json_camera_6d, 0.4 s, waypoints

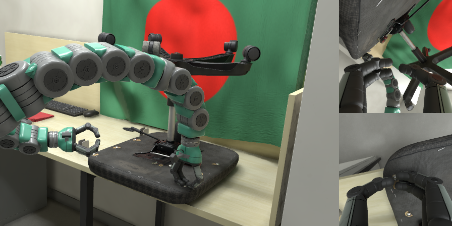R 55 242 1209, -7 97 25, -73 -22 64, 1, tips 0 -11 129, 12 8 130, -12 6 130. L -253 95 1336, 97 1 23, -11 -86 50, 11, tips 0 15 130, 12 -13 131, -12 -14 131. Camera 591, 7 -97 -25
{"right": {"position": [0.055, 0.242, 1.209], "rotation": [-0.674, 0.135, -0.726, -0.735, -0.218, 0.642], "gripper": 0.001, "thumb": [0.000, -0.011, 0.129], "index": [0.012, 0.008, 0.130], "middle": [-0.012, 0.006, 0.130]}, "left": {"position": [-0.253, 0.095, 1.336], "rotation": [-0.198, 0.513, 0.835, -0.110, -0.858, 0.501], "gripper": 0.011, "thumb": [0.000, 0.015, 0.130], "index": [0.012, -0.013, 0.131], "middle": [-0.012, -0.014, 0.131]}}

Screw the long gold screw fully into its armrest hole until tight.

{"right": {"position": [0.059, 0.243, 1.206], "rotation": [-0.980, -0.112, 0.163, 0.186, -0.233, 0.955], "gripper": 0.000, "thumb": [0.000, -0.009, 0.127], "index": [0.012, 0.006, 0.130], "middle": [-0.012, 0.006, 0.129]}, "left": {"position": [-0.253, 0.095, 1.336], "rotation": [-0.198, 0.513, 0.835, -0.110, -0.858, 0.501], "gripper": 0.011, "thumb": [0.000, 0.015, 0.130], "index": [0.012, -0.014, 0.131], "middle": [-0.012, -0.014, 0.131]}}
